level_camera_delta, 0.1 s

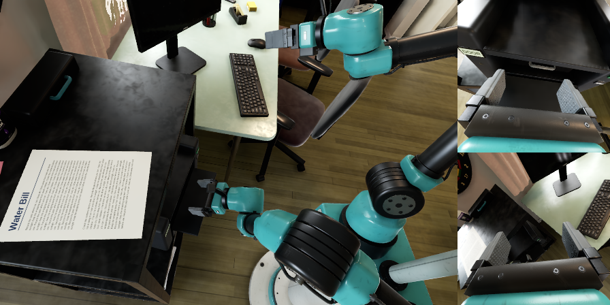R 185 379 606, -72 53 46, 65 28 70, 94. L 4 837 350, -87 45 19, 22 2 97, 94. Camera 1646, 11 83 54, 99 -13 0

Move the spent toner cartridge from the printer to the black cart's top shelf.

R500500500 L499537517502501503500
